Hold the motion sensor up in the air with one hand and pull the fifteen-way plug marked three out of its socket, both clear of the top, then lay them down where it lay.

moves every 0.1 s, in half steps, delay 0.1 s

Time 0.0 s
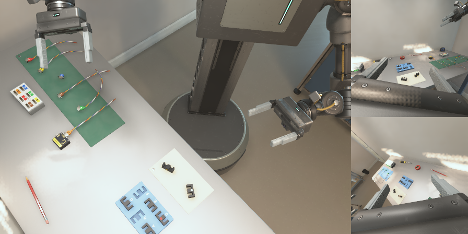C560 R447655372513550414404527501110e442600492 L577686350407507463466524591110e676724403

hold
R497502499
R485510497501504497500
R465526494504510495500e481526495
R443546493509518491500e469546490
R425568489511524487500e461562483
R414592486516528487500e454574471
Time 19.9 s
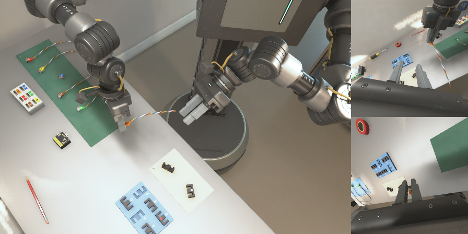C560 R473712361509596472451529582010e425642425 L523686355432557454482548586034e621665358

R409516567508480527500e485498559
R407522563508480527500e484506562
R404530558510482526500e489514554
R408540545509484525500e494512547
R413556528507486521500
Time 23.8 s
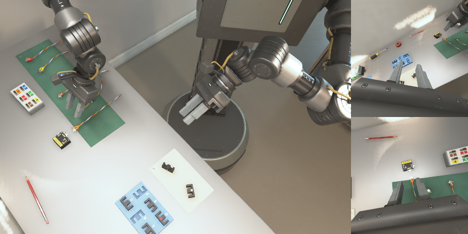C560 R436724377466587465427500569033e421647445 L523686355432557454482548586034e621665358

hold
hold
hold
R501500502
hold
hold
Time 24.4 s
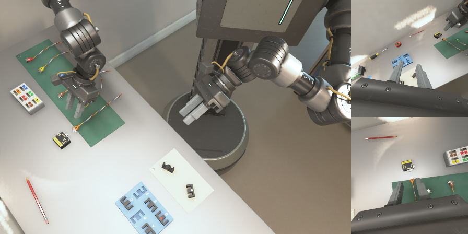C560 R436724378467587465427500569033e421647445 L523686355432557454482548586034e621665358

R501498502
hold
hold
hold
hold
hold
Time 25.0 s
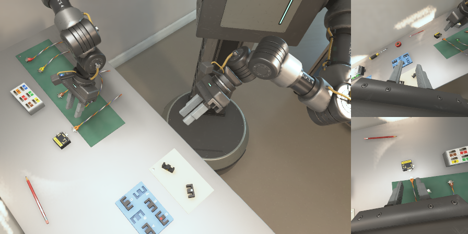C560 R436724378467587465427500569033e421647445 L523686355432557454482548586034e621665358

hold
hold
hold
hold
hold
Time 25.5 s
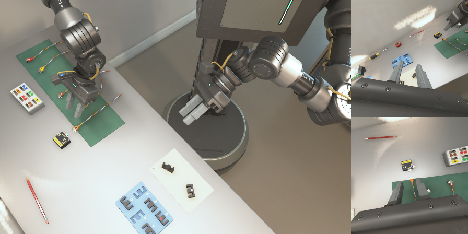C560 R436724378467587465427500569033e421647445 L523686355432557454482548586034e621665358

done
